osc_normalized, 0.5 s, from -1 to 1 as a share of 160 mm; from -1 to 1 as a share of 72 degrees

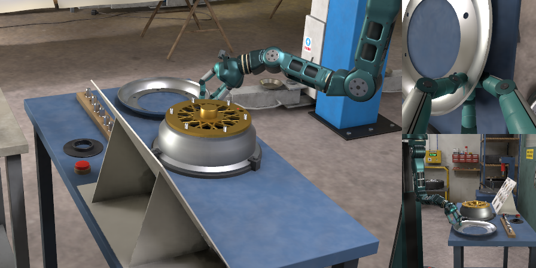R 549 -10 20, 57 11 -81, -80 -15 -58, 0, tips 0 -11 152, 6 3 151, -5 3 150. Base. Camera -1 1769 813, 27 -86 -44, -95 -32 4

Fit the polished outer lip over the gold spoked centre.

[-0.003, 0.008, 0.180, 0.037, -0.174, 0.006, 0.44, 0.000, 0.000, 0.000, 0.000, 0.000, 0.000, 0.000, 0.000, 0.000, 0.000, 0.000, 0.000]
